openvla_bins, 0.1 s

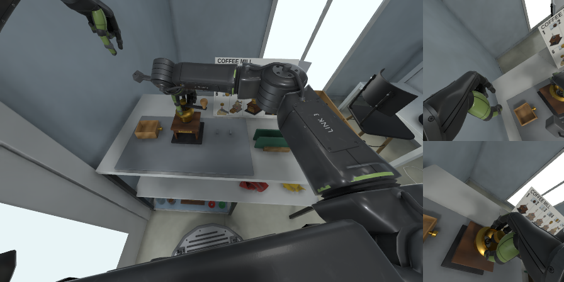R -121 -145 602, 0 61 79, 20 -78 60, 53, tips 13 14 124, 22 82 126, 5 83 126, -13 75 122, -28 77 109. L -300 -295 445, 0 63 78, 0 78 -63, 19, tips 15 -23 124, 15 -71 125, 6 -44 74, -10 -40 66, -21 -39 60. Base. Camera 559, 0 -62 -78

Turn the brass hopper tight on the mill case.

128 128 128 128 128 128 157 128 126 128 128 130 128 128 130 128 128 130 128 128 130 128 128 128 128 128 128 128 49 128 128 128 128 128 128 128 128 128 128 128 128 128 128 128 128 128 128
